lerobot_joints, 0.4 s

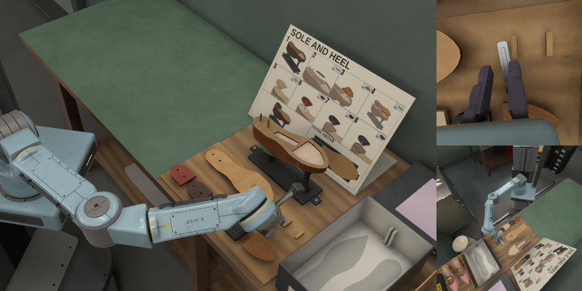R joints 40 86 96 57 137 -82 -17, 778 -79 40, 32 47 -82, 82 -57 0, 20. Torso joints 419. Base. Camera 752 -812 1073, -12 67 -73, 98 17 0
{"j1.pos": 39.6, "j2.pos": 85.8, "j3.pos": 95.5, "j4.pos": 56.5, "j5.pos": 136.5, "j6.pos": -82.4, "j7.pos": -17.1, "grip.pos": 27, "t1.pos": 419.2, "forward.pos": 0.0, "left.pos": 0.0, "turn_left.pos": 0.0}

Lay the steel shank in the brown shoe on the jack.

{"j1.pos": 39.5, "j2.pos": 86.3, "j3.pos": 95.4, "j4.pos": 56.3, "j5.pos": 136.3, "j6.pos": -82.3, "j7.pos": -18.0, "grip.pos": 27, "t1.pos": 419.1, "forward.pos": 0.1, "left.pos": -0.1, "turn_left.pos": 0.0}
